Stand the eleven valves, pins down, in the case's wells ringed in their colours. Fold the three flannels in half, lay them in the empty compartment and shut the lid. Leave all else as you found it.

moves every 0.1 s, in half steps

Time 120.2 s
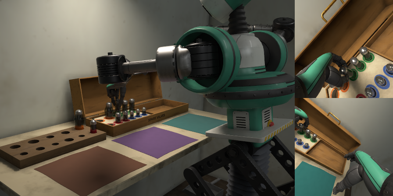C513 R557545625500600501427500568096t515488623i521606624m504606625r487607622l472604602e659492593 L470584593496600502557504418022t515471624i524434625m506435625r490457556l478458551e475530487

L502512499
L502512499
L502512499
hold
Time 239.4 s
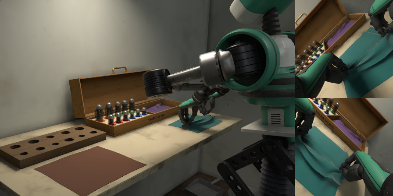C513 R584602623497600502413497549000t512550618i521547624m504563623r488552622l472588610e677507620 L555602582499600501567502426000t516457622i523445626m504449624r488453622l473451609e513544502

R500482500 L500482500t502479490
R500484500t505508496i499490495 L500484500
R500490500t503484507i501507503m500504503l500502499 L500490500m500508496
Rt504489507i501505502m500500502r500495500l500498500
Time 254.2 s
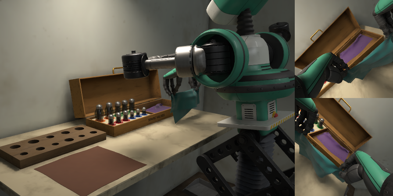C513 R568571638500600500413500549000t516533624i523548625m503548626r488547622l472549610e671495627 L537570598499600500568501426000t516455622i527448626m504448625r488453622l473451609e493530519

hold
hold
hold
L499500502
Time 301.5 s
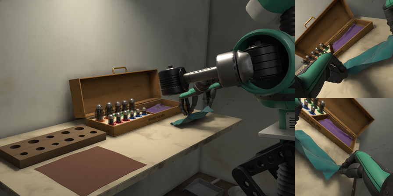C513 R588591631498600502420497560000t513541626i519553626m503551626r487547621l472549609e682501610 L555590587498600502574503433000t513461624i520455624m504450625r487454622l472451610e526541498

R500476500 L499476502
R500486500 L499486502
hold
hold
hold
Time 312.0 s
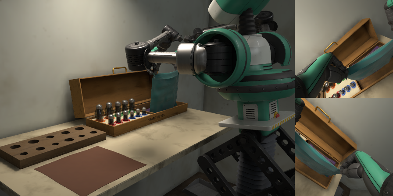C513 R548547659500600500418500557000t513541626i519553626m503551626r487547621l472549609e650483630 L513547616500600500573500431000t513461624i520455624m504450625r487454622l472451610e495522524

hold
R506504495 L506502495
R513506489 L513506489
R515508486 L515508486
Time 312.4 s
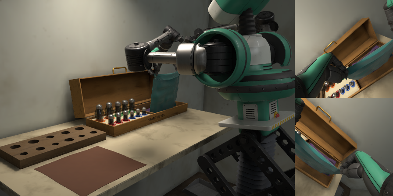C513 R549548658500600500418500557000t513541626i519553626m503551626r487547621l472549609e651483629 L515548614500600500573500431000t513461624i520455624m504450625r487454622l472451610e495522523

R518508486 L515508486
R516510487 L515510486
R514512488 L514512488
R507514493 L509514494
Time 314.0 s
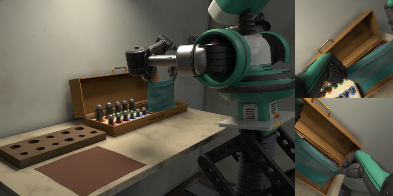C513 R541559664500600500419500558000t513541626i519553626m503551626r487547621l472549609e641485632 L507558621500600500573500432000t513461624i520455624m504450625r487454622l472451610e496526524

R478522517 L481522516
R481526516 L481526516
R482528514 L481526513
R481528513 L482528514
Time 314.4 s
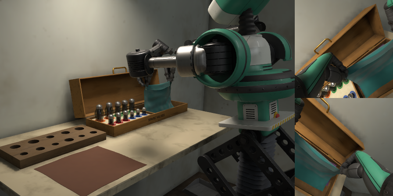C513 R537565668500600500419500558000t513541626i519553626m503551626r487547621l472549609e635487634 L503564624500600500573500432000t513461624i520454624m504450625r487454622l472451610e497528525

R481526513e479520509 L484528513
R481526513e484528513 L484528513
R484528516 L482526514
R485528514 L482528514
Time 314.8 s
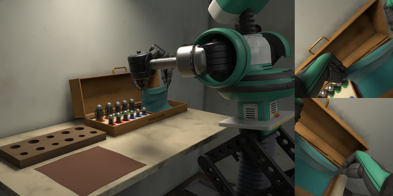C513 R534571671500600500419500558000t513541626i519553626m503551626r487547621l472549609e630492636 L499570627500600500573500432000t513461624i520454624m504450625r487454622l472451610e498530526

R482528512 L484530513
R481528513 L482528512
R484528513 L485528511
R491530509 L490530507
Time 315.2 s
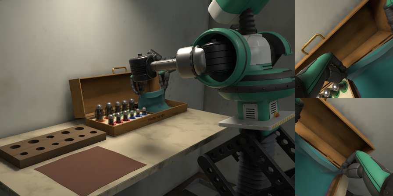C513 R530577674500600500419500558000t513541626i519553626m503551626r487547621l472549609e625495636 L496576630501600500573500432000t513461624i520454624m504450625r487454622l472451610e499533528

R496530502 L498532503
R504530498 L505530496
R509528494 L509528491
R513526489 L511524488e496506492
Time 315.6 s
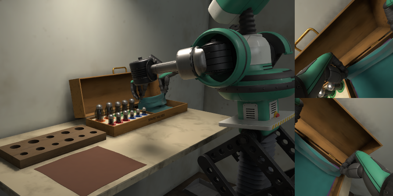C513 R531584673500600500419500558000t513541626i519553626m503551626r487547621l472549609e623497637 L496583629500600500573500432000t513461624i520454624m504450625r487454622l472451610e500536527

R515522486499500502500 L515522489e495504494
R518520486 L516518487
R519518487 L518516486
R518514486 L518514486
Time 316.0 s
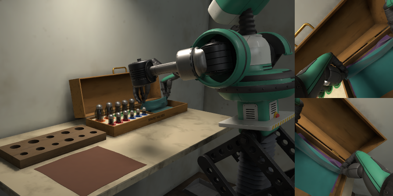C513 R534588670499600500419500558000t513541626i519553626m503551626r487547621l472549609e625497637 L500587627500600501573500432000t513461624i520454624m504450625r487454622l472451610e499537525

R518514486 L518516486
R518514486 L518516486
R518514486 L518516486
R518516486 L518514486
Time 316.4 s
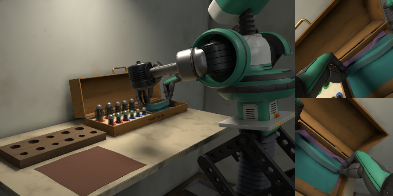C513 R538591667499600500419500558000t513541626i519553626m503551626r487547621l472549609e628497638 L504590624500600500573500432000t513461624i520454624m504450625r487454622l472451610e498540523

R518516486 L518514486
R515514486 L516514487
R513510489 L513512489
R507506493 L506506495
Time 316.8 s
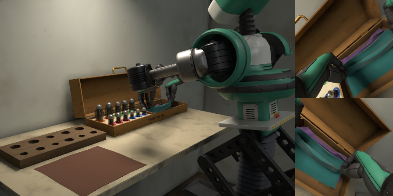C513 R541594665499600500419500558000t513541626i519553626m503551626r487547621l472549609e630498638 L506593621500600500573500432000t513461624i520454624m504450625r487454622l472451610e498541522

R504502498
hold
hold
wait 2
R500498500498498496500 L501498498498500499500
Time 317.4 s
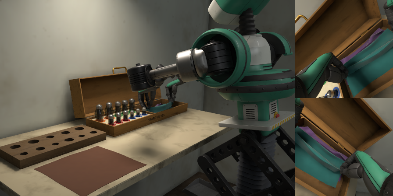C513 R541594665500600500419500558000t513541626i519553626m503551626r487547621l472549609e630499638 L507593621500600500573500432000t513461624i520454624m504450625r487454622l472451610e498542522

R500496500496498495500 L501496498495500497500
R500496500496500495500 L500496500495500494500
R500498500497502493500 L502496501495500494500
R500498500496500492500 L503496500495500494500
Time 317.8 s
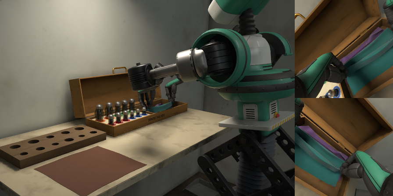C513 R541593665504600497419505558000t513541626i519553626m503551626r487547621l472549609e628497638 L507593621504600496573494432000t513461624i520454624m504450625r487454622l472451610e498541523

R500496500496500492500 L501496498495500494500
R501496498495500494500 L498496499495500494500
R500496497496500495500 L500496500495500497500
R500496500496500495500 L503496500495500497500
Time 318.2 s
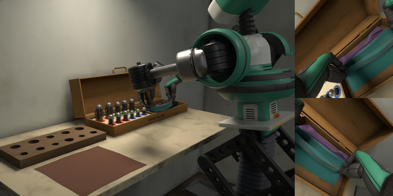C513 R541593664509599494419511558000t513541626i519553626m503551626r487547621l472549609e627497637 L507592621508599492573489432000t513461624i520454624m504450625r487454622l472451610e499541524

R500496500496500492500 L501496498495500494500
R500498500496500492500 L501498498495500494500
R498498499495500494500 L503498500495500494500
R500496500496500495500 L503498500495500494500
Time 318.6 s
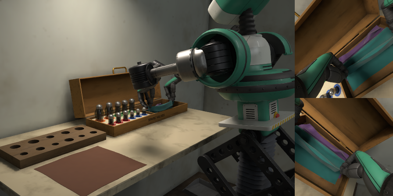C513 R541592664514599490420517557000t513541626i519553626m503551626r487547621l472549609e625498637 L508591620513599488572483433000t513461624i520454624m504450625r487454622l472451610e500540525

R501496498496500495500 L500496500495500494500
R501498498495500494500 L501498498495500494500
R500498497495500494500 L501498498495500494500
R500498497496500492500 L501500498493500495500
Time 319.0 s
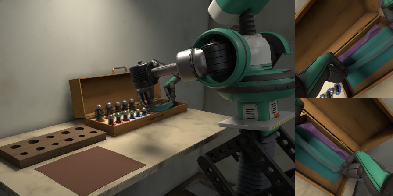C513 R542592664518597487420523556000t513541626i519553626m503551626r487547621l472549609e624498638 L508591620517597485571477433000t513461624i520454624m504450625r487454622l472451610e500540526

R500498500497500493500 L501498498493500495500
R500498500496500495500 L501498498495500494500
R501498498495500494500 L501498498496500495500
R501498498496500492500 L502500497496500495500
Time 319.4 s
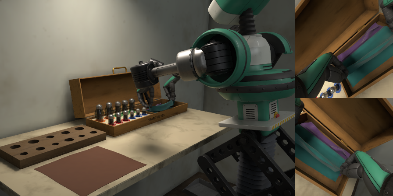C513 R542592663523596483422528556000t513541626i519553626m503551626r487547621l472549609e623499637 L509591620520596481570472434000t513461624i520454624m504450625r487454622l472451610e501540528

R502500497496500492500 L504500498495500494500
R501500498496500495500 L504502498495500494500e504492508
R503500500496500495500 L503502500493500495500
R501500498495500494500 L502500497493500495500
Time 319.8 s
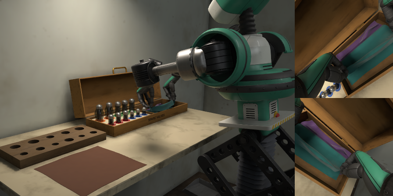C513 R542592663527594481423533555000t513541626i519553626m503551626r487547621l472549609e621500637 L509591619524594477569466436000t513461624i520454624m504450625r487454622l472451610e502538529

R502502497495500494500 L502502497495500494500
R501502498496500492500 L501500498495498494500
R503500500497500493500 L501500498495498494500
R501500498496500495500 L501500498496500495500
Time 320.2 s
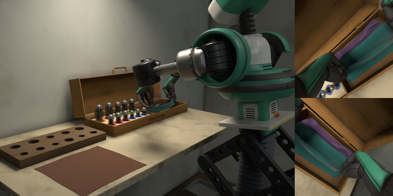C513 R543592663532592478425539554000t513541626i519553626m503551626r487547621l472549609e619501637 L510591619529592473567461438000t513461624i520454624m504450625r487454622l472451610e503538530

R501502498495500494500 L504504498496502495500
R501506498 L504508498495500497500
R502510497 L502512497
R503512500 L501514498
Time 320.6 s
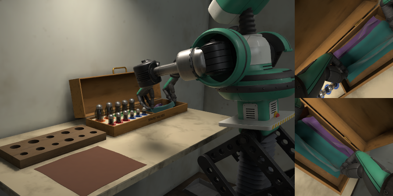C513 R543594662534591476426542553000t513541626i519553626m503552626r487547621l472549609e617502637 L510593618531591471566458438000t513461624i520454624m504450625r487454622l472451610e504539531

R503512500 L501514498
R501508498
hold
R500500500
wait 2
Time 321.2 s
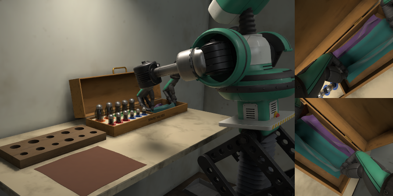C513 R544595662534591476426542553000t513541626i519553626m503552626r487547621l472549609e617503637 L511595618531591471567458438000t513461624i520454624m504450625r487454622l472451610e504540531

Rt504520493i500486495m501494497r500502500l500502501 Lt503483494i500501499m500503498r500498500l500498500
Rt503506498i502498499m501504499r499511501l498509502 Lt503496498i500493501m500494500r500489501l497491501
Rt502488500i502512501m501518501r498523502l499518501 Lt502512500i501481502m500482501r499480501l498482501
Rt501479499i500518500m501519499r499523500l500519500 Lt502518500i501480501m500479501r500481500l500480500
Rt502479498i500521499m500515499r501515499 Lt501517501i500481500m500485500r501489499
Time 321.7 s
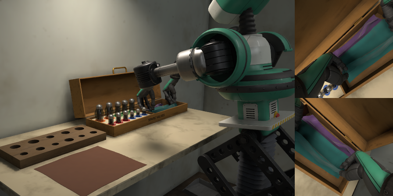C513 R544595662534591476426542553016t515532626i521561628m504566627r486567623l471565610e617503637 L511595618531591471567458438018t515469624i521440626m504434626r487436623l471436610e504540531

Rt500488499i500513498l501508499 Li500488499r501491499
Rt500497500i500505499l501507499 Ll501494499
R500502500498500499500i500500499 Ll501493499
Rt500501500l501507499 Ll501491499
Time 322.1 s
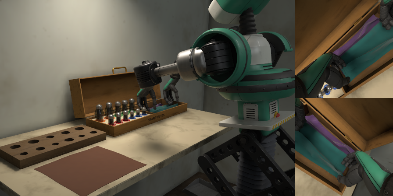C513 R544595662534591476426542553037t515521625i521572626m504572625r487573622l473572609e617503637 L511594618530591471567458438036t515478625i521428625m504428625r488427622l472429609e504540531

R500502500 Ll501491499
Rl500506500 L500504500
Ll501494500
hold
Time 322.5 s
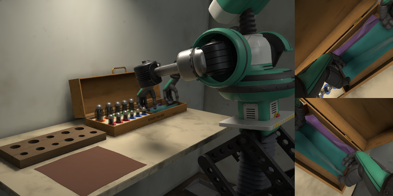C513 R544595662534591476426542553036t515521625i521572625m504572625r487573622l473575609e617503637 L511594618530591471567458438036t515479625i521428625m504428625r488427622l473425608e504540531

hold
hold
hold
R500502500l500502501 L500504500l500495501
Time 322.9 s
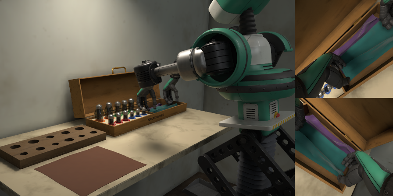C513 R543595662534591476426542553036t515521624i521572625m504572625r487573622l473576609e617503637 L510594618530591471567459439036t515479625i521428625m504428625r488427622l473424609e504540531

R500500500 L500500500
R500494500 L500496500
R501488498 L500490500l500497500
R501486498l500499500 L500486500l500497500
